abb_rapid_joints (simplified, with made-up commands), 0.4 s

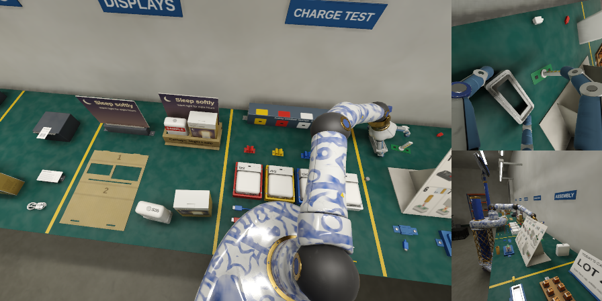R joints -16 87 -60 60 38 32 109, 719 -251 37, 28 -61 -74, -63 -70 34, 122, tips 0 -69 147, 60 35 147, -60 35 147. Torso joints 582. Base. Camera -3 180 787, 43 21 -88, 44 -90 0
MoveAbsJ [-16.1,86.9,-60.4,59.6,37.5,32.3,109.3], v10, fine, tool0;
g_MoveTo 122.1;
Set_thumb [0.0,-68.7,146.5];
Set_index [59.6,35.0,146.8];
Set_middle [-59.6,35.2,146.8];
Set_torso [581.7];
Set_base [0.0,0.0,0.0];

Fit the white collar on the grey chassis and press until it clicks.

MoveAbsJ [-16.1,87.0,-60.6,59.4,37.4,32.7,109.4], v10, fine, tool0;
g_MoveTo 120.3;
Set_thumb [0.0,-70.1,146.6];
Set_index [60.5,35.6,146.7];
Set_middle [-54.7,31.6,147.8];
